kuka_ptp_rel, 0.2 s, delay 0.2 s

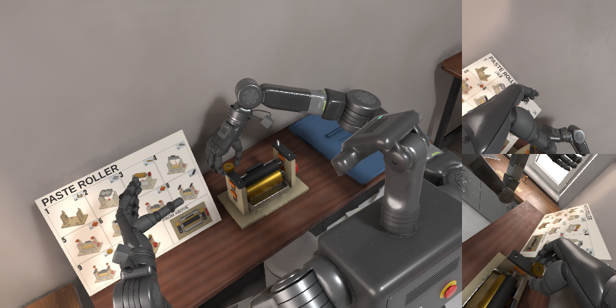R joints 101 3 -74 64 107 -76 -33, 504 124 164, -1 -1 -100, -8 100 -1, 35, tips 15 22 125, 21 71 126, 4 71 125, -13 72 121, -28 74 109. L joints 37 38 54 129 86 -92 87, 355 366 360, 47 -88 6, -88 -47 -3, 96, tips 15 12 123, 21 -106 124, 4 -106 125, -13 -107 122, -28 -104 102. Torso joints 225. Base. Camera -253 456 1002, 66 -30 -69, -51 -85 -11

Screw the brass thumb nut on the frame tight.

R: PTP_REL {A1 1.82, A2 -2.07, A3 -3.04, A4 -4.77, A5 4.24, A6 -2.67, A7 -7.03}
R: GRIP(22.4)
R: SET_thumb({thumb_x 0.1, thumb_y 4.5, thumb_z 0.0})
R: SET_index({index_x 0.0, index_y -4.4, index_z 0.0})
R: SET_middle({middle_x 0.0, middle_y -4.5, middle_z 0.0})
R: SET_ring({ring_x 0.0, ring_y -3.8, ring_z 0.0})
R: SET_little({little_x 0.0, little_y -4.6, little_z 0.0})
L: PTP_REL {A1 0.21, A2 0.23, A3 -0.19, A4 0.07, A5 -0.02, A6 0.06, A7 0.29}
SET_torso({t1 -1.0})
